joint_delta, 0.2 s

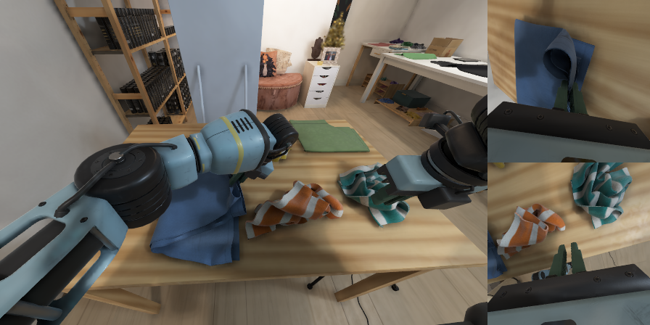R joints 148 75 -94 140 -85 93 72, 389 -309 440, 26 -3 -97, -13 -99 0, 11. L joints 121 -15 -96 51 -105 113 59, 558 -15 326, 4 54 -84, -5 -84 -54, 7. Torso joints 310. Base. Head -6 43. Camera 226 -8 716, 73 -7 -68, -10 -100 0

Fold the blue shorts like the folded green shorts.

L500499500498500500499527 B500500500
